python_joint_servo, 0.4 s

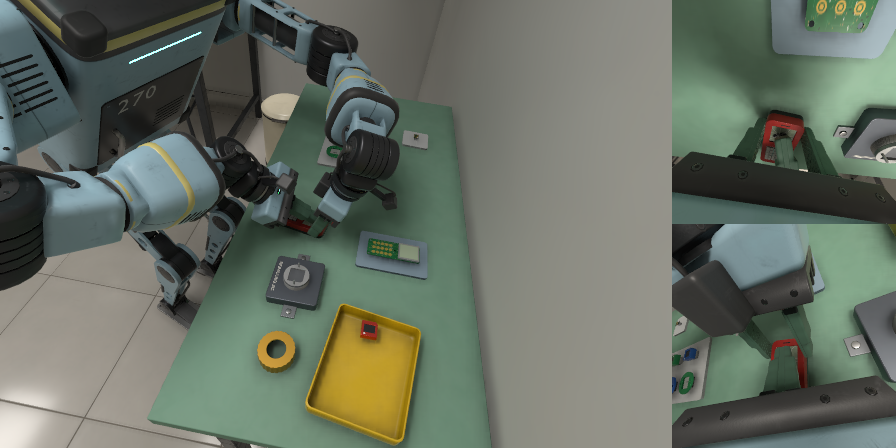R joints -53 147 65 124 27 -52 107, 515 -36 794, 60 43 -67, 32 -90 -30, 0. L joints 115 -2 -88 54 -79 97 -117, 530 -31 786, -36 -3 -93, 12 -99 -1, 50. Torso joints 311. Base. Camera 737 -457 1313, -25 62 -75, 88 46 9
right.servo_j([-0.930, 2.560, 1.129, 2.168, 0.472, -0.899, 1.875])
right.gripper.move(0.000)
left.servo_j([2.014, -0.029, -1.540, 0.943, -1.374, 1.699, -2.035])
left.gripper.move(0.050)
torso.move(0.311)
base.move(0.000, 0.000, 0.000)

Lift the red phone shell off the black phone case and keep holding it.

right.servo_j([-0.968, 2.560, 1.136, 2.142, 0.466, -0.889, 1.859])
left.servo_j([2.032, -0.032, -1.529, 0.940, -1.361, 1.718, -2.036])
left.gripper.move(0.044)
base.move(0.000, 0.000, 0.001)
